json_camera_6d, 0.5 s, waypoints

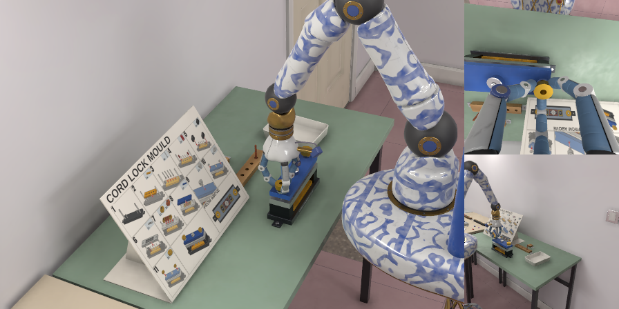R 126 73 1791, 5 82 57, -79 38 -48, 24, tips 0 -18 146, 20 10 146, -18 10 145. Base. Camera 1209, -5 -82 -57
{"arm": {"position": [0.126, 0.073, 1.791], "rotation": [0.615, 0.425, -0.664, -0.787, 0.382, -0.484], "gripper": 0.024, "thumb": [0.000, -0.018, 0.146], "index": [0.020, 0.010, 0.146], "middle": [-0.018, 0.010, 0.145]}, "base": [0.000, 0.000, 0.000]}

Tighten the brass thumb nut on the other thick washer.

{"arm": {"position": [0.124, 0.072, 1.790], "rotation": [-0.474, 0.520, -0.711, -0.880, -0.239, 0.412], "gripper": 0.010, "thumb": [0.000, -0.004, 0.140], "index": [0.000, 0.001, 0.136], "middle": [-0.003, 0.002, 0.138]}, "base": [0.000, 0.000, -0.001]}
